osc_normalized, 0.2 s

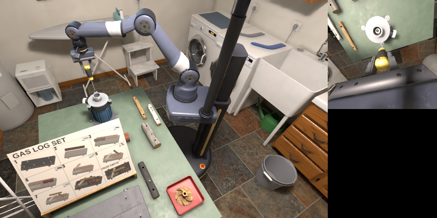R 636 34 1124, 0 1 -100, 89 45 0, 31. Base. Camera 197 848 1724, 0 -68 -74, -100 -4 5

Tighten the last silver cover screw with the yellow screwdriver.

[0.006, 0.003, 0.000, -0.002, 0.001, -0.420, 0.61, 0.000, 0.000, 0.000]
